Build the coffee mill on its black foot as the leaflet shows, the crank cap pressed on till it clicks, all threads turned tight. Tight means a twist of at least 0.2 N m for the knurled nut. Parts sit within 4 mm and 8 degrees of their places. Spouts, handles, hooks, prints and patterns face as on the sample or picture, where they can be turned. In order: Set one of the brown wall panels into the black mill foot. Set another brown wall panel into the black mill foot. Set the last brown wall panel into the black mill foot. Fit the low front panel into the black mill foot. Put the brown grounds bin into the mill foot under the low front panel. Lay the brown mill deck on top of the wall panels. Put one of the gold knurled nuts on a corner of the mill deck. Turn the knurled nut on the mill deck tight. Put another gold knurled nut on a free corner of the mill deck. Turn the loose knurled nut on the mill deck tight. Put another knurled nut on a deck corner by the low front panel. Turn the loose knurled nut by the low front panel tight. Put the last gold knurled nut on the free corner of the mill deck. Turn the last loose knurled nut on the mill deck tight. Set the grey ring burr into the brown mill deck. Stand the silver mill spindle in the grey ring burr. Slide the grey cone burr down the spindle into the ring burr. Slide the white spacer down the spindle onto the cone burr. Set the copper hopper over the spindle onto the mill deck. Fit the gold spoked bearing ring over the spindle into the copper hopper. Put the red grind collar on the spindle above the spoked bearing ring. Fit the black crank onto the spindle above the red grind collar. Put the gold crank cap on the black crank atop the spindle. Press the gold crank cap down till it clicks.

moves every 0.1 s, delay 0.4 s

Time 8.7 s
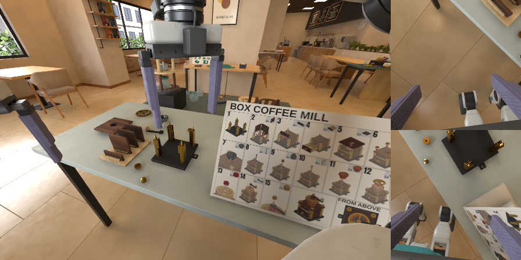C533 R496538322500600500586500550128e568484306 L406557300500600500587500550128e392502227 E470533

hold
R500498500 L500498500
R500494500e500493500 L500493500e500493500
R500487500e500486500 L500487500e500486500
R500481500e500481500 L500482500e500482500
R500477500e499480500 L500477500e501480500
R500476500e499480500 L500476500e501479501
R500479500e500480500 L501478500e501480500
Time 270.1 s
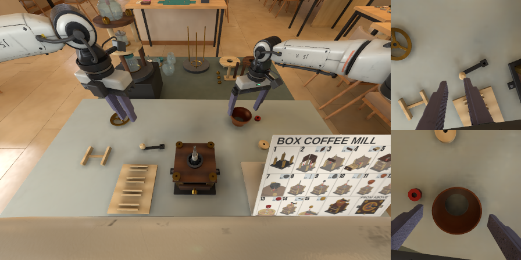C554 R554619360500600500403500475118e591531299 L442592330500600500597500475029e385522281 E500554

hold
R500499500500500500460
R500500500500500500460
R500501500500500500460
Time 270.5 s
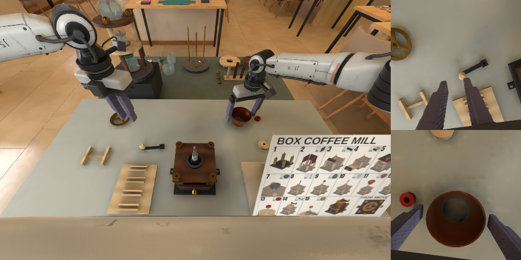C554 R554625360501600500403501475118e590534299 L442592330500600500597500475029e385522281 E500554

hold
R500500500500500500460
R500500500500500500490
R500500500500500500490
R500500500500500500490
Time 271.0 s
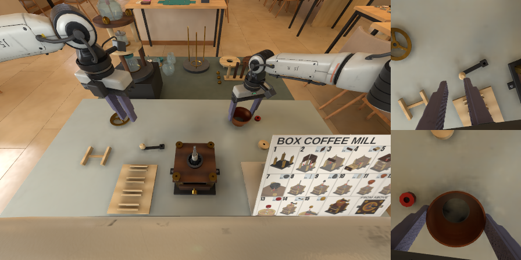C554 R554625360501600500403501475097e590534299 L442592330500600500597500475029e385522281 E500554

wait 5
R499486496
R497471491
R493464480
R490465468
R487467463
R485469462e514477488
R483470462e510478489
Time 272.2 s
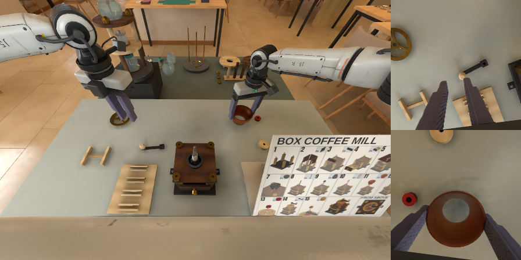C554 R553617357501600500403501475097e595528297 L442592330500600500597500475029e385522281 E500554

R480469463499499501500e507482491
R478469464e503482493
R477469465
R475470466
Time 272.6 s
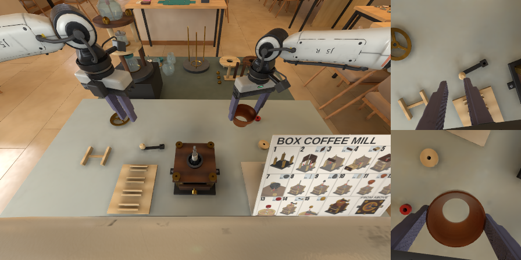C554 R547603341501600501403501475097e602518291 L442592330500600500597500475029e385523281 E500554

R473470468
R471469470
R470469472
R468470474
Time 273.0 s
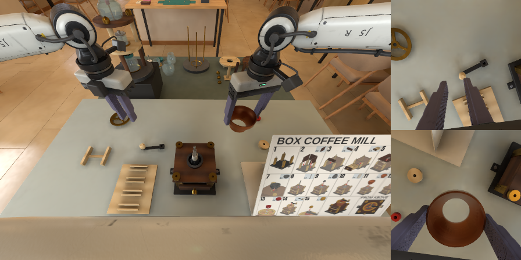C554 R537589325500600500403500474097e602510289 L442592330500600500597500475029e385522281 E500554

R467471475
R464474475e472478502
R462481476e468480502
R464502480
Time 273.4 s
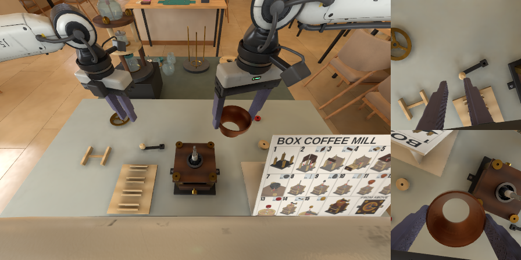C554 R524576312500600500403500474097e594501290 L442592330500600500597500475029e385522281 E500554

R470524485
R480540491
R488546495
R493543496
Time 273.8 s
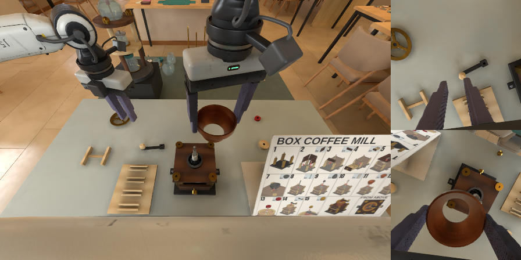C554 R508567301500600500403500474097e581494291 L442592330500600500597500475029e385522281 E500554

R496535498
R498520499
hold
hold
